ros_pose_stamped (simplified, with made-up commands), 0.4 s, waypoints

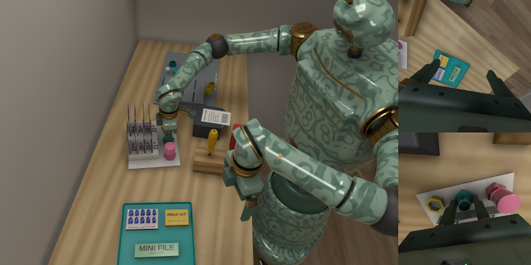R 586 -194 44, 0 0 -100, 15 99 0, 39. L 521 245 278, 0 0 -100, 0 100 0, 110. Base. Camera 788 604 955, -26 -63 -73, -95 30 8
right_pose: {position: {x: 0.5860, y: -0.1936, z: 0.0436}, orientation: {x: -0.076, y: -0.997, z: -0.001, w: 0.001}}
right_gripper: {position: 0.0391}
left_pose: {position: {x: 0.5212, y: 0.2448, z: 0.2775}, orientation: {x: 0.000, y: -1.000, z: 0.000, w: 0.000}}
left_gripper: {position: 0.1100}
base: {forward: 0.0000, left: 0.0000, turn_left: 0.000}

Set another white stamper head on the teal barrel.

right_pose: {position: {x: 0.5828, y: -0.1996, z: 0.0810}, orientation: {x: -0.076, y: -0.997, z: -0.001, w: 0.001}}
left_pose: {position: {x: 0.5214, y: 0.2449, z: 0.2773}, orientation: {x: 0.000, y: -1.000, z: 0.000, w: 0.000}}
